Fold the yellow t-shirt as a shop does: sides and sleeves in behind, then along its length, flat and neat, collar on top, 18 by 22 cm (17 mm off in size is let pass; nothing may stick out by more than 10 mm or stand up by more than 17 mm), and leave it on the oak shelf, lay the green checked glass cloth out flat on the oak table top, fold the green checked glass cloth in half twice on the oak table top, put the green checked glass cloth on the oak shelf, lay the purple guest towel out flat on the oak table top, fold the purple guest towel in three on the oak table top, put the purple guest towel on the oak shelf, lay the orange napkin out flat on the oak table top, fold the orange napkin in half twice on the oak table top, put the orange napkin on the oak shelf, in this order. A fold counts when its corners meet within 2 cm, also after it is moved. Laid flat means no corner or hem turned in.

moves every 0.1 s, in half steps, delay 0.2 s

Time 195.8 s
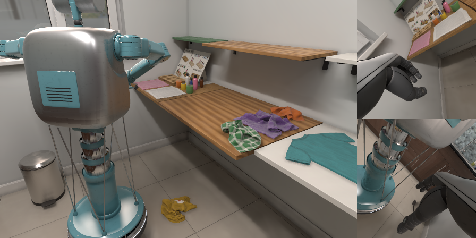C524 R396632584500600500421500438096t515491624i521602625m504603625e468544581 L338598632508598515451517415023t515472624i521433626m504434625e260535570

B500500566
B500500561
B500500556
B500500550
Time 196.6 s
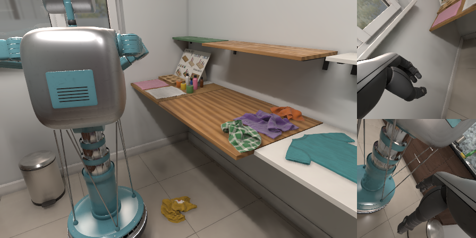C524 R366632584500600500450500413096t515491624i521602625m504603625e434544608 L295598607502598517486517403023t515472624i521433626m504434625e245535521

B500500515
B500500507
hold
hold
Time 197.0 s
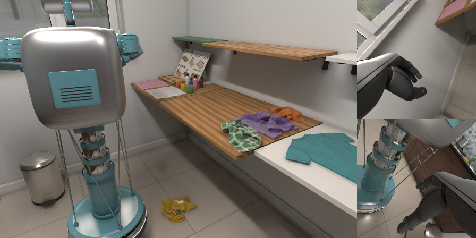C524 R361632582500600500456500410096t515491624i521602625m504603625e427544611 L287598600501598517493517402023t515472624i521433626m504434625e244535511

hold
R493498496499500504500
R478496488495504509500
R461494477489506516500
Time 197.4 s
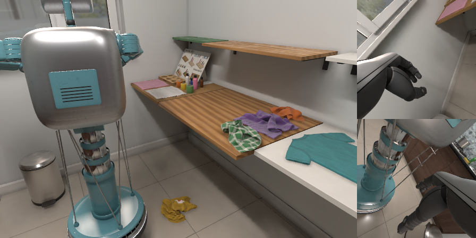C524 R361632582500600500456500410096t515491624i521602625m504603625e427544611 L287598600501598517493517402023t515472624i521433626m504434625e244535510

R442488469485510525500
R427480465483516533500
R415472468480522540500
R407464476479528546500
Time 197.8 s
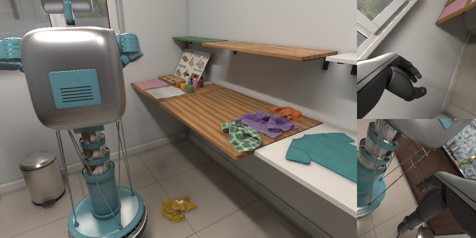C524 R352630577489599493453489412096t515491624i521602625m504603625e427549610 L287598600501598517493517402023t515472624i521433626m504434625e244535510

R403458491478536548500e512568470
R404454510477546545500e514570464
R414454534477554544500e519578455
R431464562479564540500e526584445
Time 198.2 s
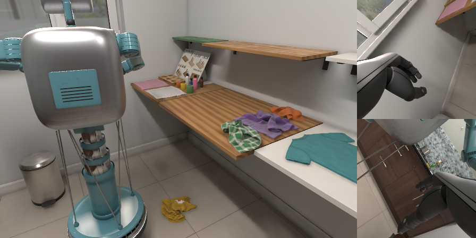C524 R331622572456589484445460427096t515491624i521602625m504603625e429562605 L287598600501598517493517402023t515472624i521433626m504434625e244535510

R454482589479572531500e528582435
R485508612478578521500e533580428
R520536628477584508500
R558568633472588494500
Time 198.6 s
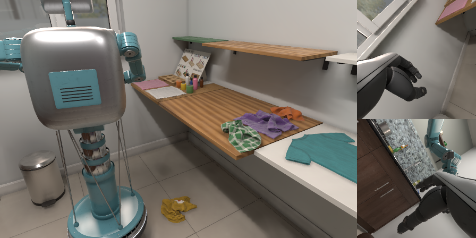C524 R315614585430571498435434464096t515491624i521602625m504603625e433578595 L287598600501598517493517402023t515472624i521433626m504434625e244535510

R599598627467590483500e544560409
R639626612460588472500e545552405
R671644579454582464500e547544405
R693652539449574459500e549534408
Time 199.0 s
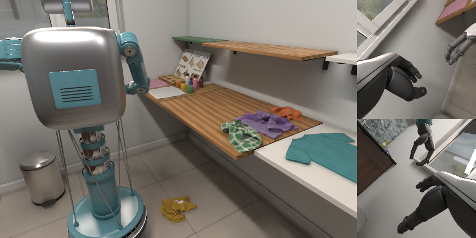C524 R327627613439575526428434522096t515491624i521602625m504603625e441592578 L287598600501598517493517402023t515472624i521433626m504434625e244535510

R701650500448564456500e546524411
R697636466447554458500e542514418
R685618440449544461500e539506426
R667596424451536466500e535502435
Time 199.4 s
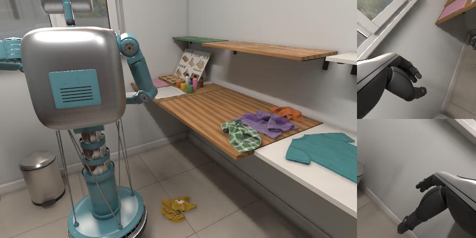C524 R367659623477596517442472576096t515491624i521602625m504603625e452599560 L287598600501598517493517402023t515472624i521433626m504434625e244535510

R643574420456528471500e528500444
R617552425463520477500e524498453
R591536436470514481500e518496466
R563522453479510488500e513496477
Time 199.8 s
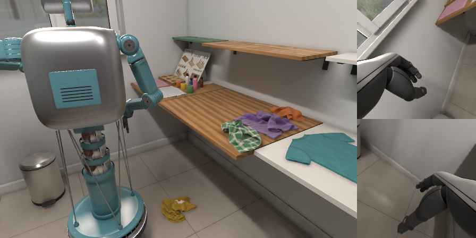C524 R403680607502599484464515592096t515491624i521602625m504603625e460600546 L287598600501598517493517402023t515472624i521433626m504434625e244535510

R535512472488506492500
R514504487
R502500499
hold
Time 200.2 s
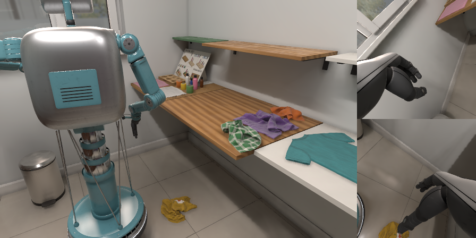C524 R418686595509594468473534590096t515491624i521602625m504603625e463599540 L287598600501598517493517402023t515472624i521433626m504434625e244535510

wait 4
R498500501
hold
hold
hold
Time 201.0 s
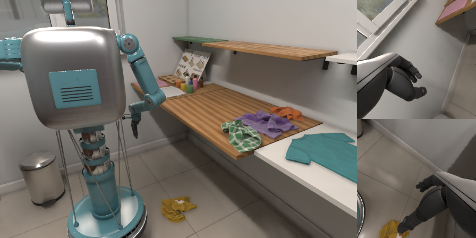C524 R418686595510594468473534590096t515491624i521602625m504603625e463599540 L287598600501598517493517402023t515472624i521433626m504434625e244535510

R500502500 L500502500
R500506500e497508497 L500508500e501512498
R501514498e497518497 L500516500e499526498
R501524498498500499500e497526497 L500524500e499534498
R500532500e496532499 L500532500e498540499
R500538500e496538499 L500540500e498546499
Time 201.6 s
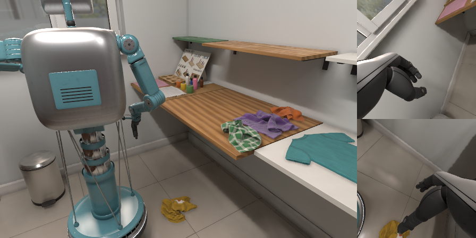C524 R418687595510594467474534590096t515491624i521602625m504603625e462601540 L287600600501598517493517402023t515472624i521433626m504434625e244538510

R501546498e496542499 L500546500e498550501
R501552498e494544498 L499552502e498554501
R501550498e496544499 L500550500498500499500e498552501
R500546500e498542499 L500546500e498548501
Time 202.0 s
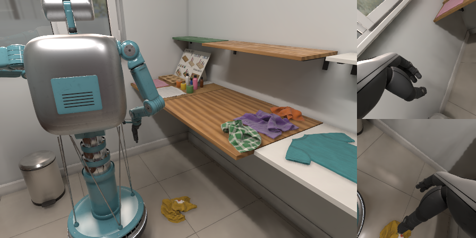C524 R418696595510594467474535590096t515491624i521602625m504603625e461608539 L287608600501598517493517402023t515472624i521433626m504434625e244547510

R500542500e498540499 L500542500e496544501
R500542500e498540499 L500542500e496542501
R501542498e498540499 L500542500e495542503
R500540500e500540500 L500540500e495542503
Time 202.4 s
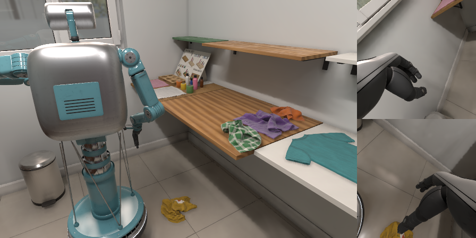C524 R418706595510594467474535590096t515491624i521602625m504603625e461617539 L287619600501599516493516402023t515472624i521433626m504434625e243558511

R500540500e499540502 L500542500e495542503
R500540500e499540502 L500542500e495540503
R500542500e498540501 L500542500e495542503
R500542500e498540501 L500542500e495542503
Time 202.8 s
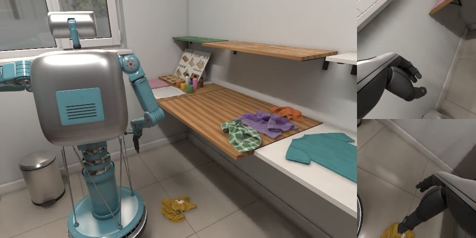C524 R418715595510594467474535590096t515491624i521602625m504603625e460626539 L287628600501599516493516402023t515472624i521433626m504434625e242567511

R500540500e499540502 L500540500e495538503
R500542500498500499500e498540501 L500542500e495538505
R502542501e498540501 L499542502e496540505
R500542500e498540501 L500544500e496540505
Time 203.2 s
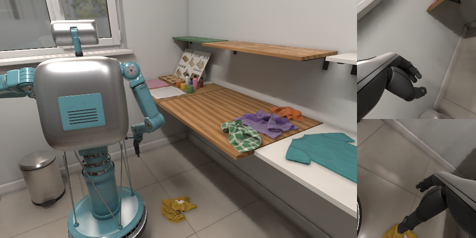C524 R418724595510594467474535590096t515491624i521602625m504603625e460635540 L287637600501599516493516402023t515472624i521433626m504434625e241576512

R500542500e500538500 L500542500e495538505
R500542500e498538499 L500542500e495536505
R500544500e498538499 L500544500e496538507
R500544500e498538499 L499552502496500499500e495542509
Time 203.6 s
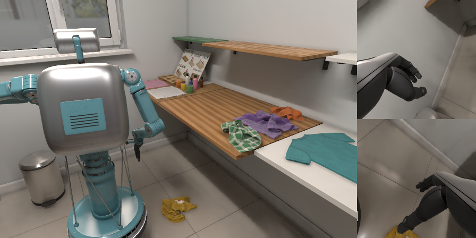C524 R419733595510593466474536590096t515491624i521602625m504603625e460643540 L287646600501599516493516402023t515472624i521433626m504434625e241584513

R500542500e498538499 L499558504494500498500e496544515
R500540500e498536499 L499560504494500498500e496544515
R498540499e498536499 L499558502494500498500e496542515
R498540499e498536499 L499560502492500498500e496544515
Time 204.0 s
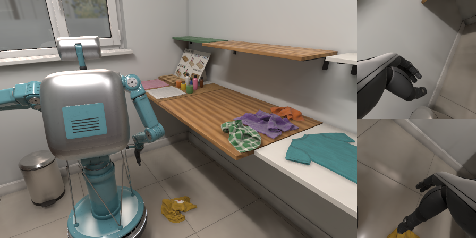C524 R419742595510593466474536590096t515491624i521602625m504603625e459652540 L287657601502599514493514401023t515472624i521433626m504434625e240593515

R500540500e498536499 L499560502492500498500e496546515
R502542501e496536499 L499560502494500498500e496546515
R500542500502500501500e496536499 L499562502494500498500e495546517
R499540502e496536499 L499562502492500498500e495546517
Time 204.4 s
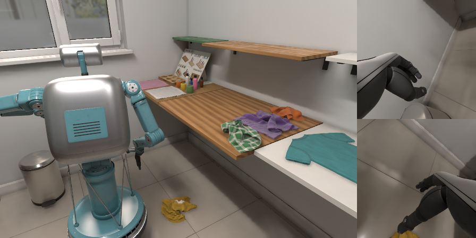C524 R418751595510593466474536590096t515491624i521602625m504603625e459659540 L287670601503600509494509401023t515472624i521433626m504434625e239603519

R499536502e496534499 L499554502494500498500e496542515
R499530502e499532498 L500544500494500498500e494534513
R499522502e499524498 L500532500e495526509
R499514502e497514497 L500520500498500499500
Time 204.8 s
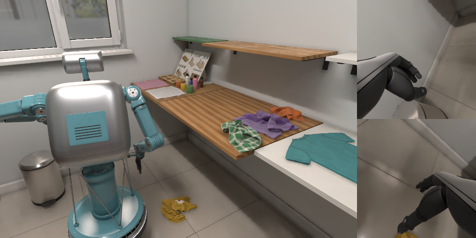C524 R418760595510594466474535590096t515491624i521602625m504603625e458667540 L287683601504600505494505400023t515472624i521433626m504434625e238612522

R499504502502500501500 L501510498
hold
hold
L500502500
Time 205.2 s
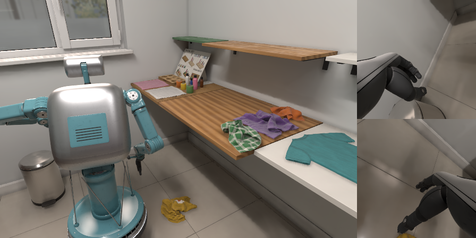C524 R418762595510594467473534590096t515491624i521602625m504603625e457671540 L287687601505600503494503400023t515472624i521433626m504434625e237616523

hold
R500502500500502500500
R501502498500504500500
R504504495500506500500
R508508492498512499500
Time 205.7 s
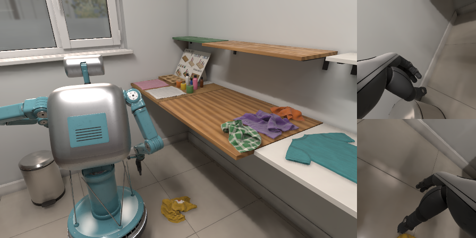C524 R418763595509594467474534590096t515491624i521602625m504603625e457671540 L287687601505600503494503400023t515472624i521433626m504434625e237616523

R512510487498518499500
R513514483498524501500
R516516480496528501500
R516516480496530499500e486498484
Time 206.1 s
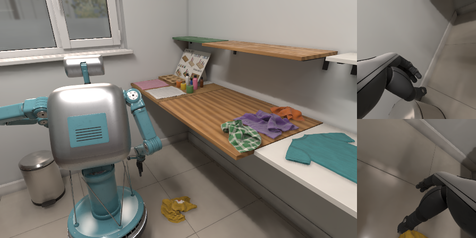C524 R420764593506594465484535592096t515491624i521602625m504603625e455670537 L287688601505600503494503400023t515472624i521433626m504434625e237616524

R518516480498530499500e497496489
R517516478498530501500e502496492
R516516480498530501500e504496495
R518516480496530499500e503496497
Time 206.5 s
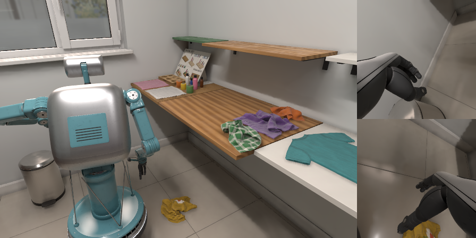C524 R423768589497593463504537593096t515491624i521602625m504603625e452670534 L287688601505600503494503400023t515472624i521433626m504434625e237616524

R519516478496530499500e501496496
R517516478496530501500e494498492
R517518478498530501500e494498492
R516516480498530499500e499498496
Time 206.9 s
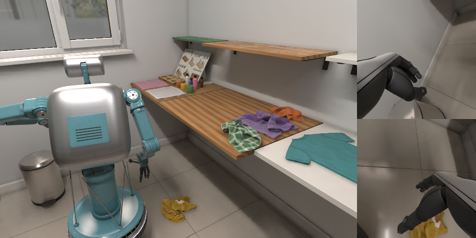C524 R427771584489592462525540588096t515491624i521602625m504603625e453669533 L287687601505600503494503400023t515472624i521433626m504434625e237616523

R518514480498528499500e502498499
R515514483498526499500e504498501
R513512485498522499500
R509508490498514501500
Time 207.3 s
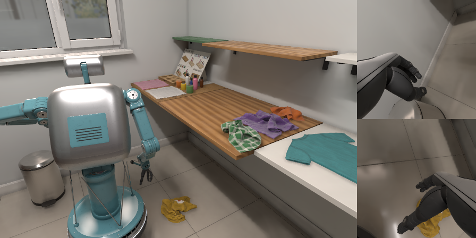C524 R430774580480591464543541580096t515491624i521602625m504603625e453668531 L287688601505600503494503400023t515472624i521433626m504434625e237616524

R506506493498508501500e505500504
R502502499e507500504
Re504500501
hold
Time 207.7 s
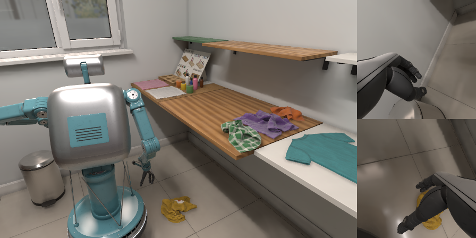C524 R432776578476590465551543575096t515491624i521602625m504603625e453668532 L287688601505600503494503400023t515472624i521433626m504434625e237616524

hold
hold
B499494491
B496484474
B493475456
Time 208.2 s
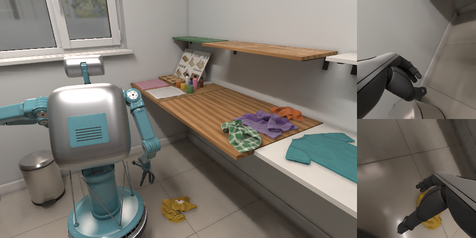C524 R432776578476591465551542575096t515491624i521602625m504603625e453668532 L287688601505600503493503400023t515472624i521433626m504434625e237616524

B490468444
B489465439
B490466441
B492471450
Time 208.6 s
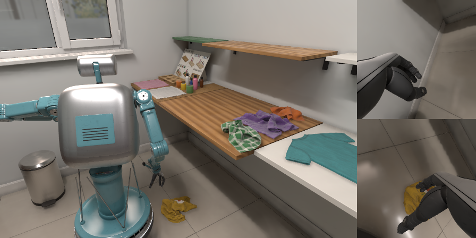C524 R454776570471590468561543567096t515491624i521602625m504603625e466668523 L314688613505600502479503402023t515472624i521433626m504434625e250616541

B494479463
B497489481
hold
hold
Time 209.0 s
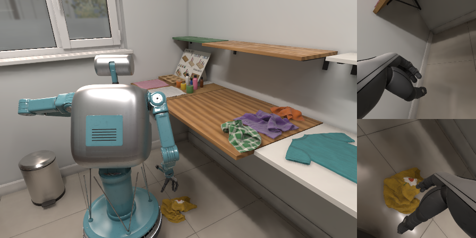C524 R474776559467590473569543558096t515491624i521602625m504603625e481668509 L342687621505600501466503406023t515472624i521433626m504434625e271616560

hold
hold
hold
R500502498
R502506494
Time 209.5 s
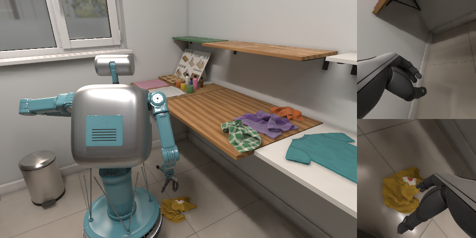C524 R474776559467590473569543558096t515491624i521602625m504603625e482668508 L342688621505600501466503406023t515472624i521433626m504434625e272616561

R506510488
R508516482500500502500
R510522474498500502500
R512524472
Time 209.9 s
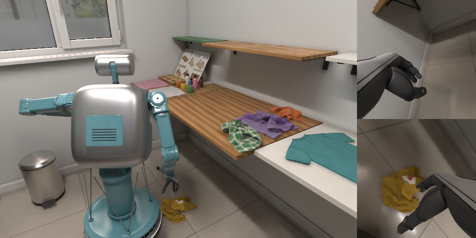C524 R474777557467590473569543558096t515491624i521602625m504603625e482668508 L342688621505600501466503406023t515472624i521433626m504434625e272616561

R514526470498500502500
R514526470
R512526470498500502500
R512526468
